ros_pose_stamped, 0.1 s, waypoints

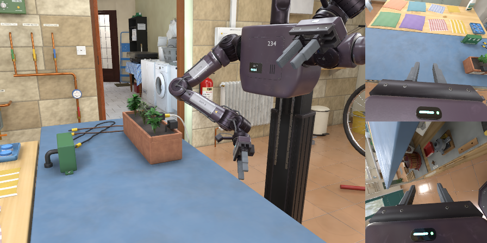R 332 92 771, 54 57 -62, -35 -51 -78, 56. L 493 332 1180, 74 -19 -65, -25 -97 0, 34. Base. Camera 1086 699 1222, -60 -76 -27, -79 62 0
right_pose: {position: {x: 0.3322, y: 0.0921, z: 0.7714}, orientation: {x: -0.851, y: 0.291, z: -0.182, w: 0.397}}
right_gripper: {position: 0.0564}
left_pose: {position: {x: 0.4928, y: 0.3323, z: 1.1799}, orientation: {x: 0.900, y: -0.115, z: 0.416, w: 0.053}}
left_gripper: {position: 0.0343}
base: {forward: 0.0000, left: 0.0000, turn_left: 0.000}

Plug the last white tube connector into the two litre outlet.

right_pose: {position: {x: 0.3202, y: 0.0627, z: 0.7254}, orientation: {x: -0.804, y: 0.391, z: -0.163, w: 0.416}}
left_pose: {position: {x: 0.4922, y: 0.3319, z: 1.1798}, orientation: {x: 0.901, y: -0.113, z: 0.416, w: 0.051}}
